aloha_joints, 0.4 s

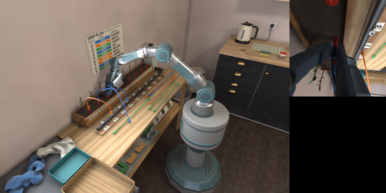R joints 1 45 69 28 58 -72, 753 81 138, 19 39 -90, -85 53 5, 12. Torso joints 92. Base. Camera 170 1177 1001, 21 -78 -60, -97 -25 -1
[0.024, 0.782, 1.206, 0.488, 1.006, -1.262, 0.13, 0.092, 0.000, 0.000, 0.000]

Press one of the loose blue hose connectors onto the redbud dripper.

[0.025, 0.784, 1.202, 0.488, 1.009, -1.261, 0.00, 0.092, 0.000, 0.000, 0.000]
